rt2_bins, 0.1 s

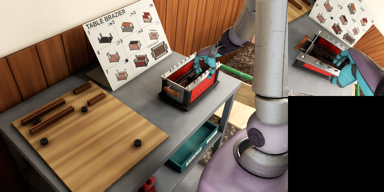R 407 -238 127, -3 -3 -100, 100 -8 -3, 38, tips 15 20 124, 23 73 125, 6 73 126, -10 40 66, -22 39 59. Base. Camera -28 526 738, 54 -53 -65, -71 -71 0

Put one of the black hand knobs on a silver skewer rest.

0 128 131 135 128 128 128 155 128 128 128 128 128 128 128 128 128 128 128 128 128 128 128 128 128 128
